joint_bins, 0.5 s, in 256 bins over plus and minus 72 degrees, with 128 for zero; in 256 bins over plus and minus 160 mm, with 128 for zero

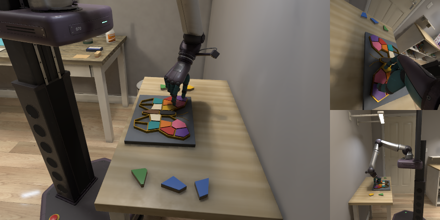R joints -15 75 29 91 120 -69 2, 406 155 50, 0 0 -100, -22 -98 0, 34, tips 15 13 124, 15 79 125, 7 45 64, -11 43 56, -22 41 51. Torso joints 847. Base. Camera 614 -515 444, -31 78 -54, 93 38 2

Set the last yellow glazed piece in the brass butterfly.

106 129 134 121 115 121 112 95 128 128 128 128 128 128 128 128 133 129 127 132 127 128 130 128 128 128 128
